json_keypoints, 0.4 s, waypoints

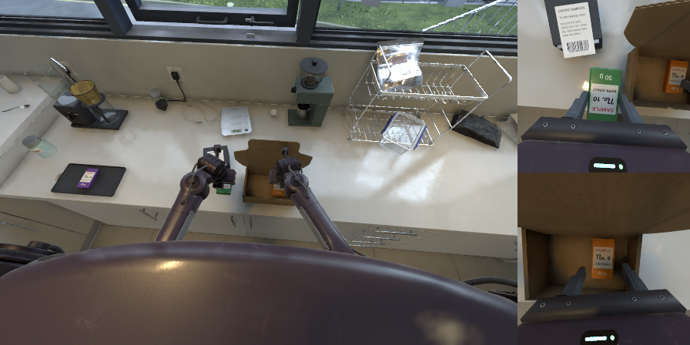R 506 -60 94, 25 1 -97, 14 -99 2, 67. L 460 173 144, 26 0 -97, 0 -100 0, 57. Base. Camera 121 6 839, 49 4 -87, 8 -100 0
{"right": {"points": [475.2, -61.5, 209.9, 499.7, -17.0, 92.8, 511.5, -103.3, 94.9]}, "left": {"points": [429.7, 172.3, 259.7, 460.5, 134.1, 143.6, 460.1, 211.2, 143.8]}, "base": [0.0, 0.0, 0.000]}

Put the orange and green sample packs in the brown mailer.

{"right": {"points": [481.9, -120.2, 251.0, 483.0, -80.2, 129.8, 529.1, -153.8, 137.3]}, "left": {"points": [431.7, 166.3, 258.8, 462.9, 129.6, 143.0, 462.8, 202.6, 142.8]}, "base": [0.0, 0.1, 0.000]}
